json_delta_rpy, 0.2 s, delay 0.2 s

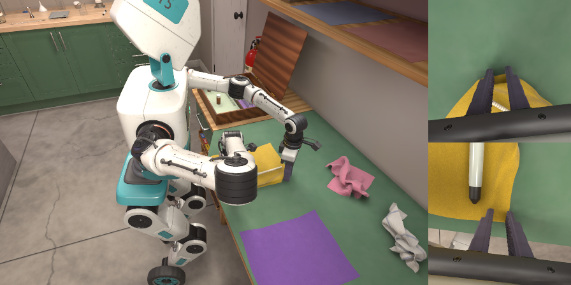R 290 -167 17, 0 0 -100, 28 -96 0, 23. L 533 -96 14, 6 -3 -100, -48 -88 0, 22. Base. Camera 215 -790 812, 2 75 -66, 100 -4 -1

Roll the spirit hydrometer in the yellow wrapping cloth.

{"right": {"position": {"x": -0.3, "y": 0.1, "z": 0.1}, "grip": 0.10}, "left": {"position": {"x": 0.0, "y": 0.0, "z": 0.4}, "grip": 0.11}}
